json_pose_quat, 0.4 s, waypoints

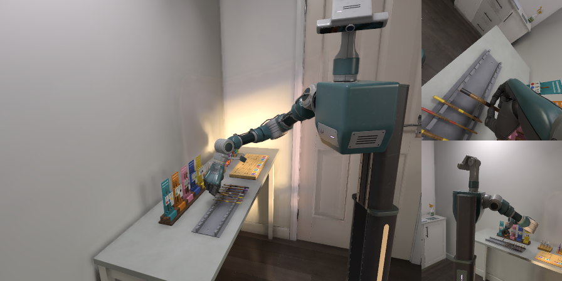R 482 -250 71, 8 -25 -96, 47 86 -19, 0, tips 18 35 106, 19 54 108, 6 43 69, -10 41 62, -21 40 55. Base. Camera 523 851 625, -3 -96 -26, -100 4 -5
{"arm": {"position": [0.482, -0.250, 0.071], "rotation": [0.070, 0.234, 0.963, -0.115], "gripper": 0.000, "thumb": [0.018, 0.035, 0.106], "index": [0.019, 0.054, 0.108], "middle": [0.006, 0.043, 0.069], "ring": [-0.010, 0.041, 0.062], "little": [-0.021, 0.040, 0.055]}, "base": [0.000, 0.000, 0.000]}

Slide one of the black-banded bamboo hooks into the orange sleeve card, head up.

{"arm": {"position": [0.540, -0.256, 0.128], "rotation": [0.347, 0.210, 0.907, -0.115], "thumb": [0.018, 0.036, 0.105], "index": [0.019, 0.053, 0.107], "little": [-0.021, 0.040, 0.056]}, "base": [0.001, 0.000, 0.000]}
